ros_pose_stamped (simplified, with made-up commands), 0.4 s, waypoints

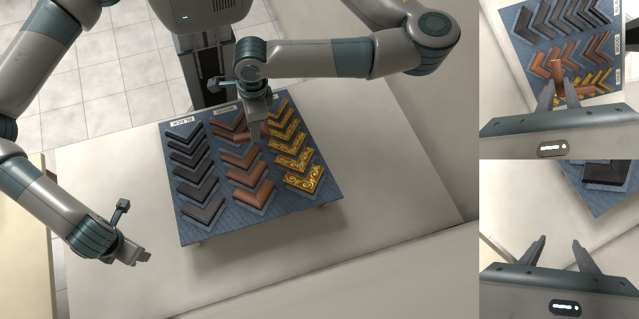R 640 -372 178, 0 0 -100, 71 71 0, 70. L 454 28 302, 16 0 -99, -98 11 -16, 23. Base. Camera 818 -104 1086, -36 9 -93, 28 96 -2
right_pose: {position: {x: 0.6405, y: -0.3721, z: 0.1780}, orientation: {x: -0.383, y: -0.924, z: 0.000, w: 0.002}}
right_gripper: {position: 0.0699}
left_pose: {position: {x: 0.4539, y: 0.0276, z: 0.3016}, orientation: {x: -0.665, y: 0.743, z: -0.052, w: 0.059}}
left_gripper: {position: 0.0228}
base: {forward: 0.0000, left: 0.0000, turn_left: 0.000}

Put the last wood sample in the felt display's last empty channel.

right_pose: {position: {x: 0.6405, y: -0.3719, z: 0.1781}, orientation: {x: -0.383, y: -0.924, z: 0.000, w: 0.002}}
left_pose: {position: {x: 0.3909, y: -0.0115, z: 0.2231}, orientation: {x: -0.453, y: 0.886, z: -0.043, w: 0.088}}
left_gripper: {position: 0.0000}
base: {forward: 0.0001, left: 0.0002, turn_left: 0.000}
